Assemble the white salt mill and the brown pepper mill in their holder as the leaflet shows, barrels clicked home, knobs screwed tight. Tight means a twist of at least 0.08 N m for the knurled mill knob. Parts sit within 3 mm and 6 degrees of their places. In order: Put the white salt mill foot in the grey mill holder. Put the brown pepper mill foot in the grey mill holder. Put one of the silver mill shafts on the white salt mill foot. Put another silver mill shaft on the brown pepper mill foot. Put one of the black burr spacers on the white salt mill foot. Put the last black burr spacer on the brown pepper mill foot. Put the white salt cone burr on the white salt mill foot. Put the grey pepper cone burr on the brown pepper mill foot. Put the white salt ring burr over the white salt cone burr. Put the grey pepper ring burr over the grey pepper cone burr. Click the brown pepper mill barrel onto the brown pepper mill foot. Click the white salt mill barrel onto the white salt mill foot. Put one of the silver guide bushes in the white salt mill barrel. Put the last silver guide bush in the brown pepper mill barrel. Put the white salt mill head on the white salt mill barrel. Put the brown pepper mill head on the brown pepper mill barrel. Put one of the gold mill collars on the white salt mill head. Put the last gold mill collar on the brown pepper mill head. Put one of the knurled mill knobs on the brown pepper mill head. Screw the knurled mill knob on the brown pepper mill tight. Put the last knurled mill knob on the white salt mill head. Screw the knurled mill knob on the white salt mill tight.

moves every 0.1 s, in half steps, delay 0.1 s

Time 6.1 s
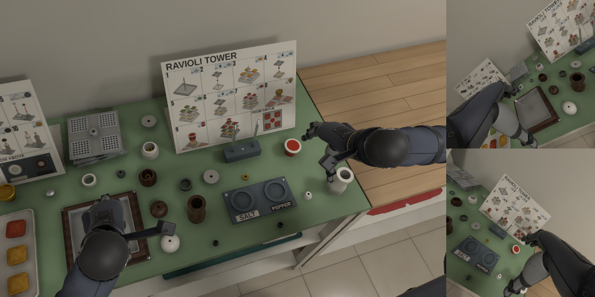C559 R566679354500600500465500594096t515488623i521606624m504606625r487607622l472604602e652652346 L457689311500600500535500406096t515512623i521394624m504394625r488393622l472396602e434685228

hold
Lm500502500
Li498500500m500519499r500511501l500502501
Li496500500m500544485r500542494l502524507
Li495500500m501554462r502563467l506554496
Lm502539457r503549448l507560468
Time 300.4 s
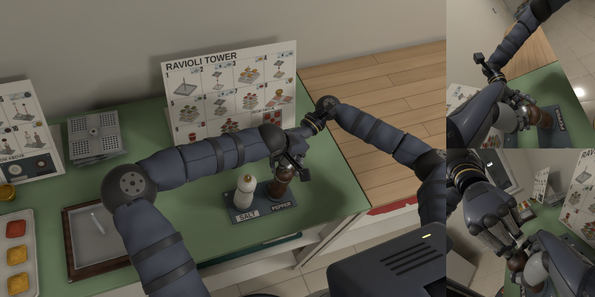C559 R556719366489545411401500512030t515515624i515576626m506545562r490543556l478542551e646693358 L556709365500600499421500438010t514471624i516436626m507456569r490458562l478460556e467646314

Lt498485496i504514495
Lt498484496i504515495
Lt499484497
Lt500483498i501515496
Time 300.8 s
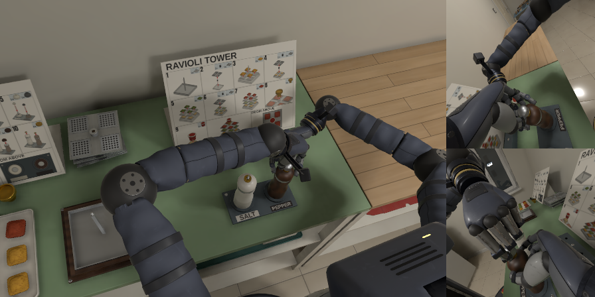C559 R556719366489545411401500512030t515515624i515576626m506545562r490543556l478542551e646693358 L556709365500600499421500438007t508469624i522437626m507456569r490458562l478460556e467646314

Li501516496
Lt503484498
Lt497498500i503502500
Lt495502500i503498500
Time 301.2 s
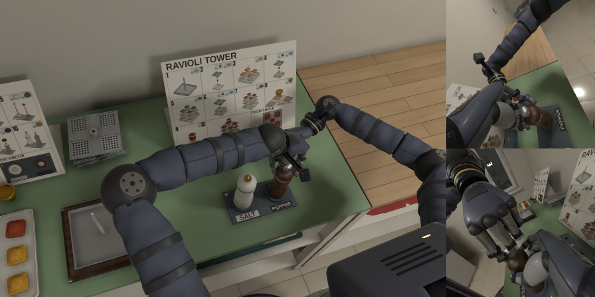C559 R556719366489545411401500512030t515515624i515576626m506545562r490543556l478542551e646693358 L556709365500600499422500438000t502464624i528442626m507456569r490458562l478460556e467646314

Lt496504500i503497500
Lt501505500i500495500
Lt508508500i493493500
Lt513508500i487493500
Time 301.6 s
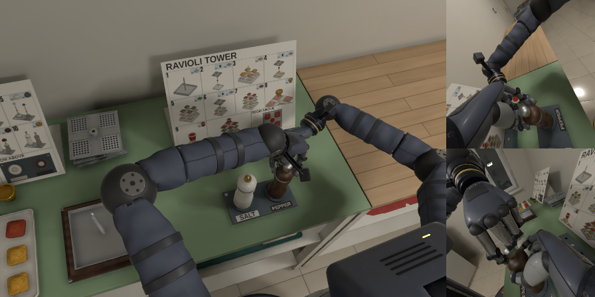C559 R556719366489545411401500512030t515515624i515576626m506545562r490543556l478542551e646693358 L556709365500600499421500438007t500468625i530437626m507456569r490458562l478460556e467646314

Lt513506499i487496499
Lt508499499i492502499
Lt505491498i498509498
Lt502485497i501515497
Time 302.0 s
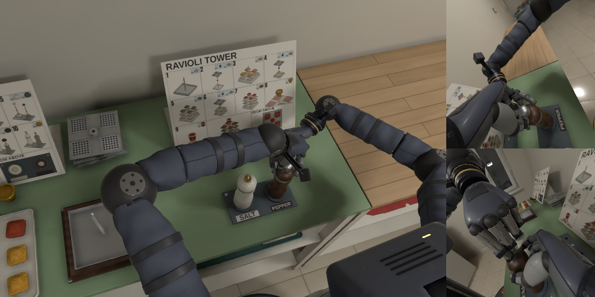C559 R556719366489545411401500512030t515515624i515576626m506545562r490543556l478542551e646693358 L556709365500600499421500438014t514473624i516433625m507456569r490458562l478460556e467646314

Lt499486497i502515497
Lt498487497
Lt498486497i503514496
Lt498485497i504514496
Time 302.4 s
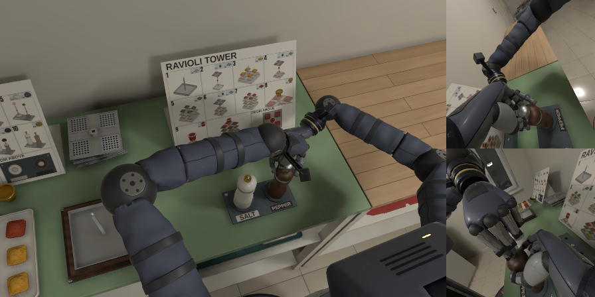C559 R556719366489545411401500512030t515515624i515576626m506545562r490543556l478542551e646693358 L556709365500600499421500438010t513471624i516436626m507456569r490458562l478460556e467646314

Lt498485497i504514496
Lt499484497i504515496
Lt500483497i503516495
Lt501483497
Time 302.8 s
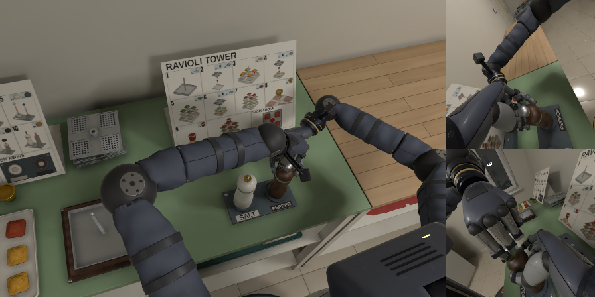C559 R556719366489545411401500512030t515515624i515576626m506545562r490543556l478542551e646693358 L556709365500600499421500438006t506468624i523438626m507456569r490458562l478460556e467646314

Li499515495
Lt498498500i502502500
Lt497501500i504500500
Lt496503500i504498500
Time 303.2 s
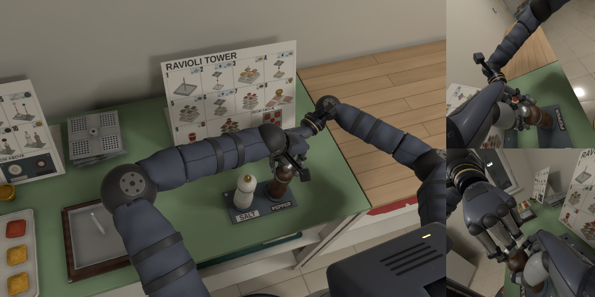C559 R556719366489545411401500512030t515515624i515576626m506545562r490543556l478542551e646693358 L556709365500600499422500438002t501465624i528440626m507456569r490458562l478460556e467646314

Lt498504500i501497500
Lt504507500i495494500
Lt511508500i489493500
Lt515506500i487494500
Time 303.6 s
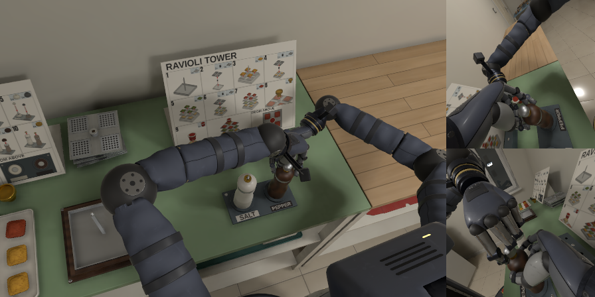C559 R556719366489545411401500512030t515515624i515576626m506545562r490543556l478542551e646693358 L556709365500600499422500438010t502471624i527436626m507456569r490458562l478460556e467646314

Lt511502500i490499500
Rt502519497 Lt506494499i495506499
Lt503487498i500513497
Lt502485497i502515496
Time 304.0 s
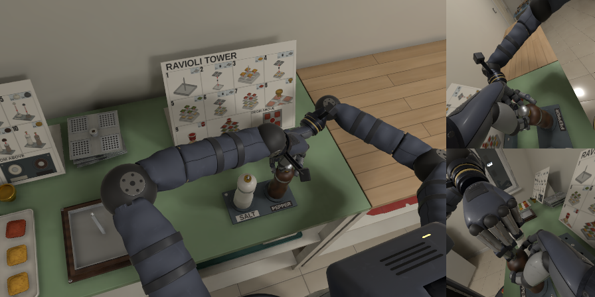C559 R556719366489545411401500512030t515515624i515576626m506545562r490543556l478542551e646693358 L556709365500600499421500438011t515472624i515435625m507456569r490458562l478460556e467646314

Lt498486497i502514496
Li502514496
Lt497486496i503514496
Lt497485496i504515496
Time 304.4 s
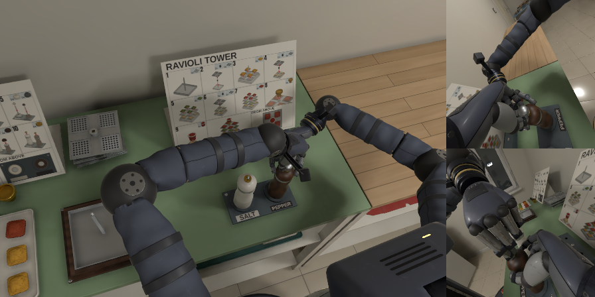C559 R556719366489545411401500512030t515515624i515576626m506545562r490543556l478542551e646693358 L556709365500600499421500438009t513470624i516436625m507456569r490458562l478460556e467646314

Lt498484497i505515496
Lt499484497i504515496
Lt500483497i502516495
Lt502483497
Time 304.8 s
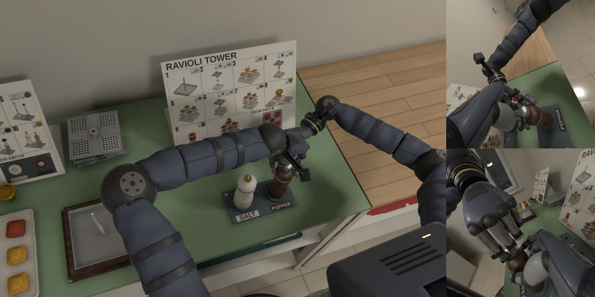C559 R556719366489545411401500512030t515515624i515576626m506545562r490543556l478542551e646693358 L556709365500600499421500438006t506468624i524438626m507456569r490458562l478460556e467646314

Li498515496
Lt497499500i503501500
Lt496502500i505499500
Lt497503500i503497499
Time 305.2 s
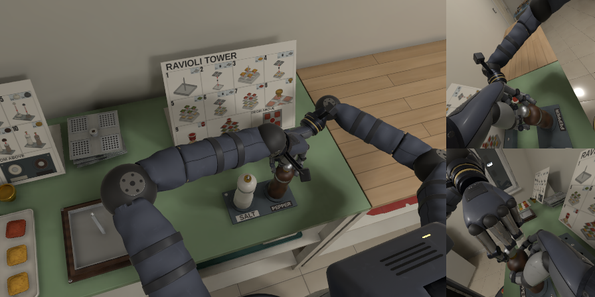C559 R556719366489545411401500512030t515515624i515576626m506545562r490543556l478542551e646693358 L556709365500600499421500438002t501465624i529441626m507456569r490458562l478460556e467646314

Lt502506500i498495500
Lt509508500i492493500
Lt514507500i487493500
Lt512504500i488497500
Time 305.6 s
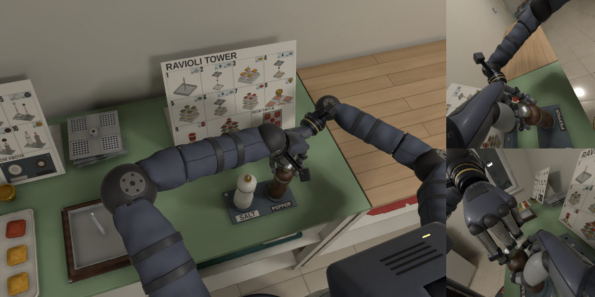C559 R556719366489545411401500512030t515515624i515576626m506545562r490543556l478542551e646693358 L556709365500600499422500438012t505472624i525434625m507456569r490458562l478460556e467646314

Lt507498499i493503499
Lt503490498i498511498
Lt502485497i501515497
Lt499486497i502514497
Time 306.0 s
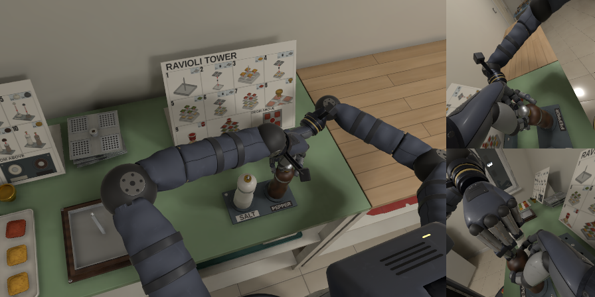C559 R556719366489545411401500512030t515515624i515576626m506545562r490543556l478542551e646693358 L556709365500600499421500438010t514471624i515436625m507456569r490458562l478460556e467646314

hold
Lt498486497i504514496
Lt498485497i504514496
Lt498484497i504515496
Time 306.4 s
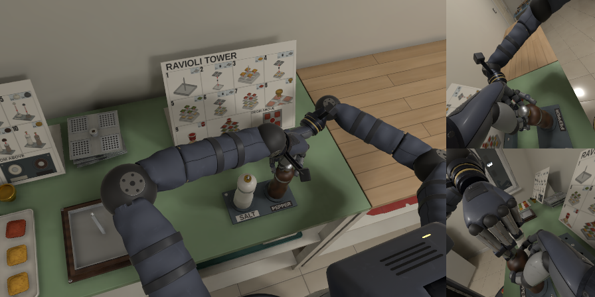C559 R556719366489545411401500512030t515515624i515576626m506545562r490543556l478542551e646693358 L556709365500600499421500438009t512470624i518436626m507456569r490458562l478460556e467646314

Lt499484497i503515496
Lt500483497i503515496
Lt501483497i501516495
hold
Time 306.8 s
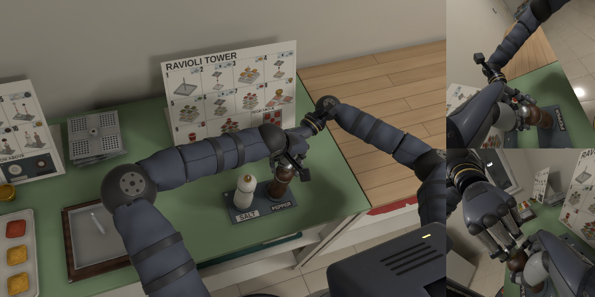C559 R556719366489545411401500512030t515515624i515576626m506545562r490543556l478542551e646693358 L556709365500600499422500438004t504467624i525439626m507456569r490458562l478460556e467646314

L500502500t497498500i502502500
Lt497502500i504499500
Lt496503501i504498500
Lt500505500i501496499
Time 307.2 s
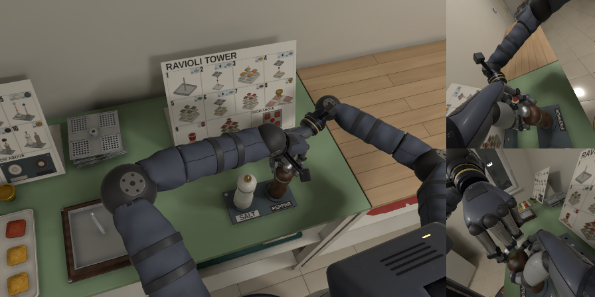C559 R556719366489545411401500512030t515515624i515576626m506545562r490543556l478542551e646693358 L556709365500600499422500438002t500465624i530440626m507456569r490458562l478460556e467646314

Lt506507500i494493500
Lt513508499i488493500
Lt514506500i487495500
Lt510501499i491500499
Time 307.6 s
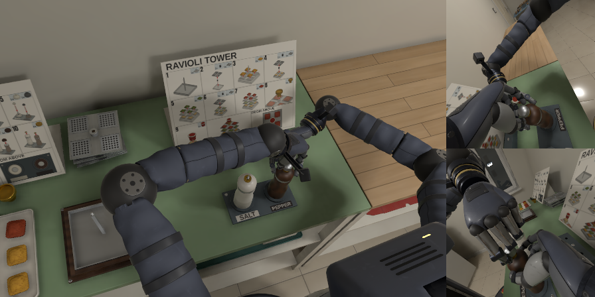C559 R556719366489545411401500512030t515515624i515576626m506545562r490543556l478542551e646693358 L556709365500600499421500438014t508473624i522433626m507456569r490458562l478460556e467646314

Lt505493499i497508499
Lt502486497i500514497
Lt501485497i501515497
Lt498486497i502514497
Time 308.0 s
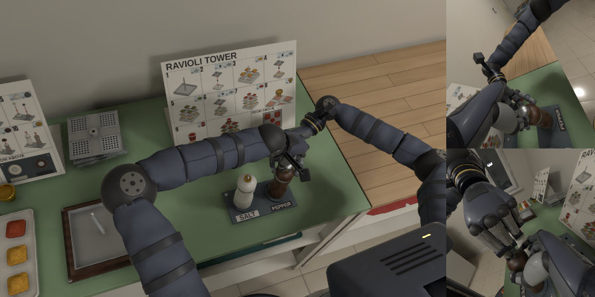C559 R556719366489545411401500512030t515515624i515576626m506545562r490543556l478542551e646693358 L556709365500600499421500438010t515471624i515436625m507456569r490458562l478460556e467646314

Lt497486497
Rt501518497 Li504514496
Lt498485496i505514495
Lt498484496i505515495
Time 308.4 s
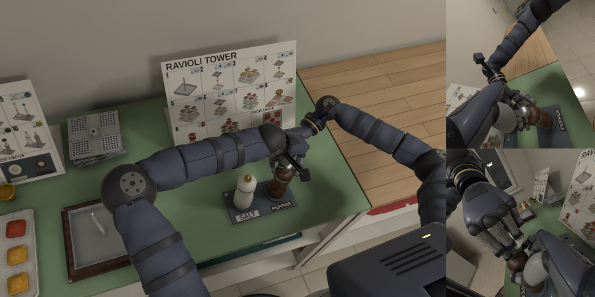C559 R556719366489545411401500512030t515515624i515576626m506545562r490543556l478542551e646693358 L556709365500600499421500438009t511470624i518436626m507456569r490458562l478460556e467646314

Lt499483497
Lt501483498i501515496
Lt502483498
Li499515496
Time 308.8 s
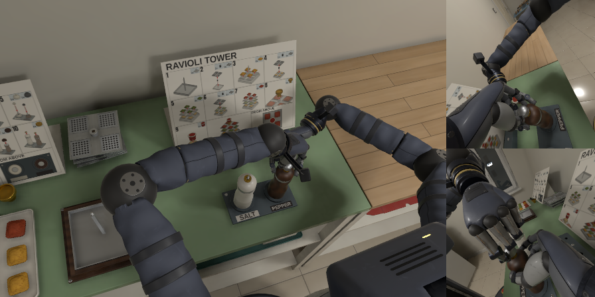C559 R556719366489545411401500512030t515515624i515576626m506545562r490543556l478542551e646693358 L556709365500600499422500438004t504467625i526440626m507456569r490458562l478460556e467646314

Lt497500500i504501500
Lt496503500i505498500
Lt497505500i502496500
Lt503506500i497494500
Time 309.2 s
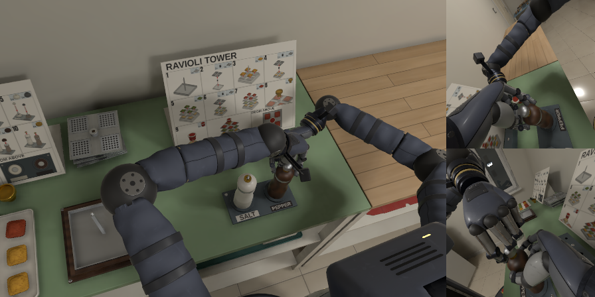C559 R556719366489545411401500512031t515515624i515576626m506545562r490543556l478542551e646693358 L556709365500600499422500438003t499466624i531440626m507456569r490458562l478460556e467646314

Lt510508500i490492500
Lt514507500i486493500
Lt512503500i489498500
Lt507496499i495505499
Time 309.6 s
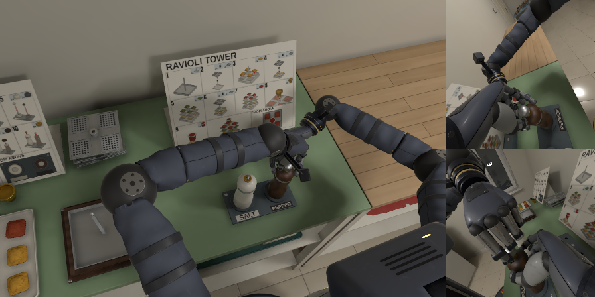C559 R556719366489545411401500512030t515515624i515576626m506545562r490543556l478542551e646693358 L556709365500600499422500438016t511474625i519431626m507456569r490458562l478460556e467646314

Lt503488498i499512498
Lt501485497i501515497
Lt498486497i502514497
Li503514496
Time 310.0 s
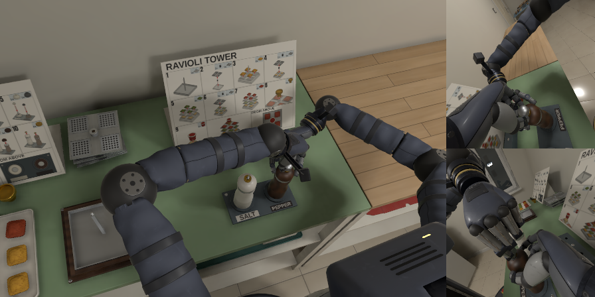C559 R556719366489545411401500512031t515515624i515576626m506545562r490543556l478542551e646693358 L556709365500600499421500438010t515471624i515436626m507456569r490458562l478460556e467646314

Lt497486496
Lt498485496i504514495
Lt498484496i504515495
Lt499483497i503515496
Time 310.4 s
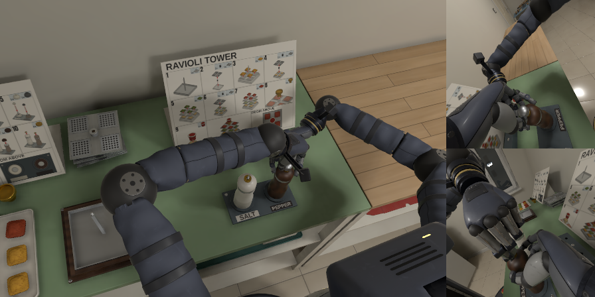C559 R556719366489545411401500512030t515515624i515576626m506545562r490543556l478542551e646693358 L556709365500600499421500438009t509470624i520437626m507456569r490458562l478460556e467646314

Li501515496
Lt502483498i500515496
Li499515495
Lt497498500i504502500
